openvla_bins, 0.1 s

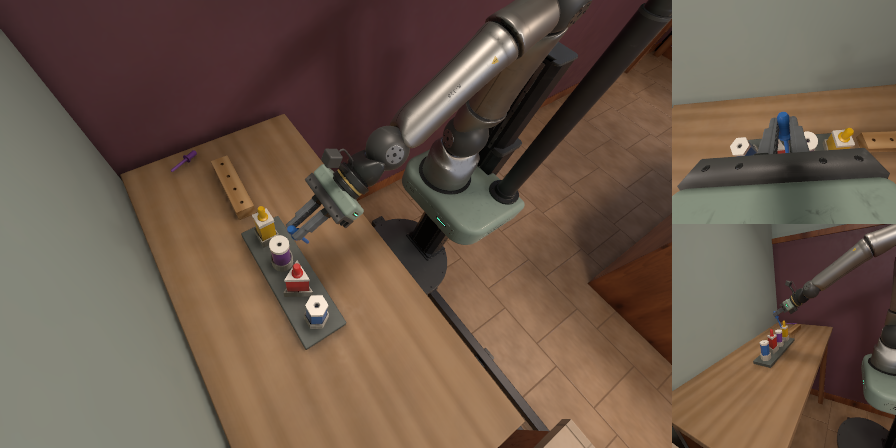R -75 10 624, -74 64 20, -53 -74 40, 15. Base. Camera 788, 6 -51 -86

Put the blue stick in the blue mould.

135 143 122 120 118 135 1 128 128 128
